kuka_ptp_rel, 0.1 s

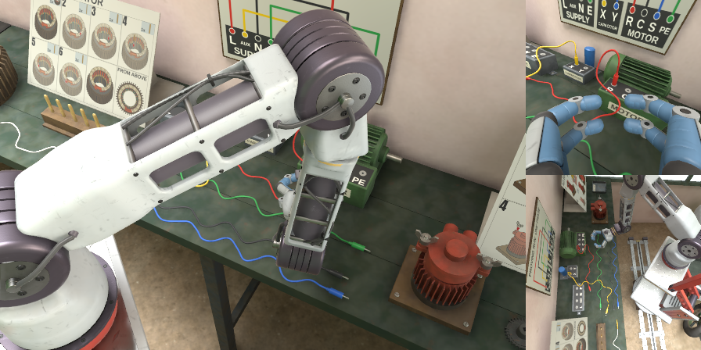R joints 5 65 123 120 72 -112, 708 161 113, 50 78 -38, 87 -45 22, 28, tips 18 -22 130, 18 22 130, -18 21 131, -18 -22 131. Torso joints 545. Base. Camera 344 -444 965, 25 60 -76, 91 -41 -2

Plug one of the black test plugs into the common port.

PTP_REL {A1 1.21, A2 -2.24, A3 -0.01, A4 -4.17, A5 -5.90, A6 0.10}
